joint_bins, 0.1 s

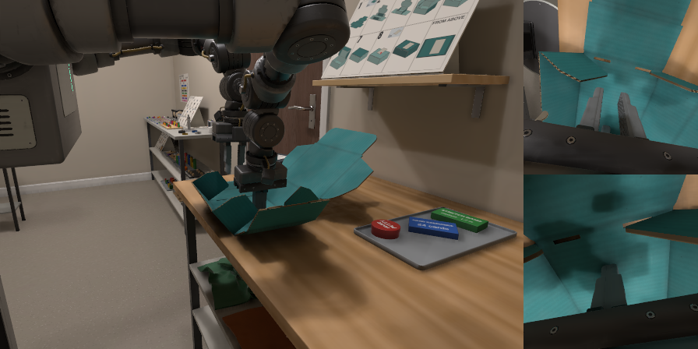R joints 94 14 -114 102 -58 -1 89, 489 -76 16, 1 14 -99, -100 5 -1, 0. L joints 103 8 -110 100 -69 13 89, 481 63 96, -6 -2 -100, 100 -5 -6, 22. Torso joints 690. Base. Camera 201 -706 297, 41 87 -26, 91 -43 0

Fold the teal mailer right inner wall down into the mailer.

128 128 128 128 128 128 128 0 131 129 124 114 125 138 112 144 128 128 128 128
